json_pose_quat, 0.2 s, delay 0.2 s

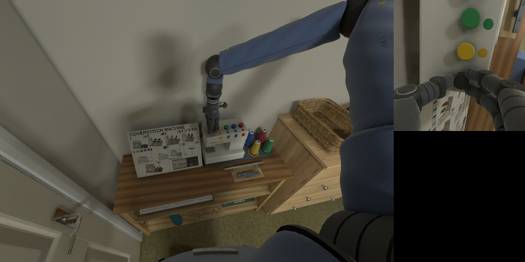R 725 -234 274, 0 1 -100, -100 -4 0, 17, tips 0 -20 176, 15 19 178, -15 20 178. Base. Camera 137 -24 876, 68 -15 -71, -22 -98 0
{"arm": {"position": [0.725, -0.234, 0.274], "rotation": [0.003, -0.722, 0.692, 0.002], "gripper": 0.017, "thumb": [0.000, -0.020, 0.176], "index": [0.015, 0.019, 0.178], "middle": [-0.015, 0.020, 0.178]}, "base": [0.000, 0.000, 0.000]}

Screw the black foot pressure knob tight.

{"arm": {"position": [0.724, -0.236, 0.274], "rotation": [0.002, -0.398, 0.917, 0.001], "gripper": 0.001, "thumb": [0.000, -0.010, 0.172], "index": [0.015, 0.011, 0.175], "middle": [-0.015, 0.012, 0.175]}}
